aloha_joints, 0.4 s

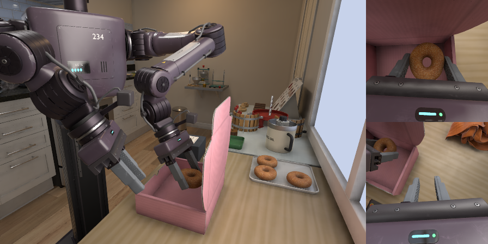R joints 78 46 -80 104 -58 -7 -95, 547 -58 184, 31 48 -82, 84 -55 0, 30. L joints 95 23 -115 107 -76 -34 17, 507 120 104, 50 20 -84, 36 -93 -1, 68. Torso joints 730. Base. Camera 887 -230 424, -73 61 -30, 64 77 2
[1.666, 0.399, -2.010, 1.871, -1.322, -0.587, 0.290, 0.62, 1.353, 0.800, -1.395, 1.810, -1.007, -0.125, -1.651, 0.27, 0.730, 0.000, 0.000, 0.000]

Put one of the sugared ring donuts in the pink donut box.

[1.599, 0.393, -2.053, 1.794, -1.225, -0.640, 0.215, 0.61, 1.353, 0.799, -1.395, 1.809, -1.007, -0.125, -1.651, 0.27, 0.730, 0.000, 0.000, 0.000]
